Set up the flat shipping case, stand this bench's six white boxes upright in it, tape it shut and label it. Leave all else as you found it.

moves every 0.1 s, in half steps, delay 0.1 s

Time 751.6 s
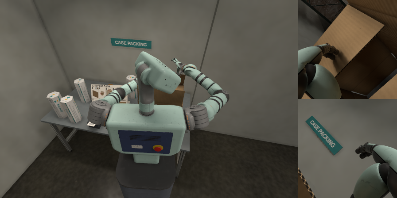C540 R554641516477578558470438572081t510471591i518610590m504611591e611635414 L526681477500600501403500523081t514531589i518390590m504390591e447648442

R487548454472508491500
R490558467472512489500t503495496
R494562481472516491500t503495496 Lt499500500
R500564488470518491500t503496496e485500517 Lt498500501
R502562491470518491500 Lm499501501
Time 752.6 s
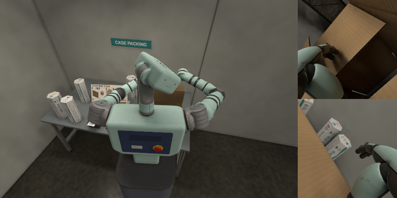C540 R555673506499600509488491599081t513468589i518610590m504611591e605635420 L526681477500600501403500522081t513532590i518390590m503390591e447649442

Rt504498497 Lt497500500
R498500498t501498497
Rt500498498 Lt499500499
R496500499500500500500t499502502i500497503m500497503 L497494496t497499499m501500500
R497508496488502500500t500504504i500495504m500495504 L494466491499500492500t499499499
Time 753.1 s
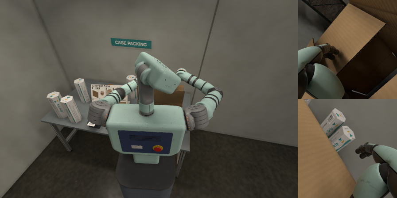C540 R555674505500600505490495599081t513468589i518610590m504610591e603634422 L526680477500600501402500522081t512532589i518390590m503390591e447648442

R499518494473504499500t500505504i500494504m500495504 L491434485497500484500t496499499
R499520494469504496500t500504504i500494504m500494504 L489422484495500483500t499499499
R499518494471502495500t500504504 L488416482495500483500t502500500
R499514494475502498500t500504504i500498502 L491414475497500486500
R501512492482502499500t500505504 L494414467502500489500t503501500
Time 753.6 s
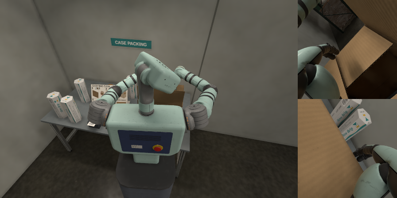C540 R555679503502597477493523597081t512471592i518602596m504603597e596632427 L525660472513599498403514521081t511530588i518390590m504389591e439644444

R501508494487502498500 L496412456505504495500
R501504496t501502501i500498501 L496410448508506499500
R500500498500500500500t501508505i500494503m500497502 L496418444510504500500
Rt501514507i500490504m500494502 L494428436513504502500
Rt501516508i500490504m500494502 L489456419515504505500
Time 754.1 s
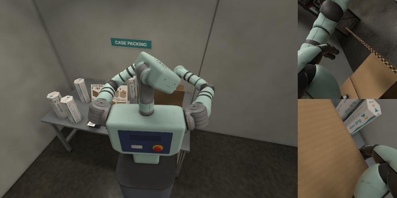C540 R556680503502595469493531595081t512475595i518597599m504600598e593632429 L524638459515599507404513526081t512531589i518390590m504389591e434632446

Rt501501501i500505498m500503499 L483486408518502507500
Ri500508496 L481508408520500507500e482492499
Ri500509496 L483528422520498507500e487504498
Ri500504497 L491556463520498507500e493526495
Ri500501500 L501574504516498507500e503542493
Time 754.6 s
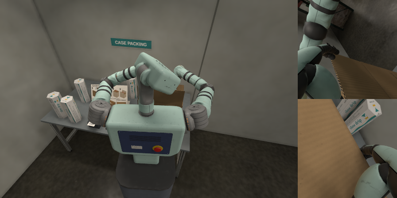C540 R556680502502595469493531595081t512476595i518604595m504603597e593632429 L520643440509596527403502526081t512531589i518390590m504389591e429632446

Ri500498501 L508552533509500506500e505540495
L510520553
Rt501501501 L511502561498500500500
Rt501502501 L511504561496500501500
Rt502502501 L511510561494498501500
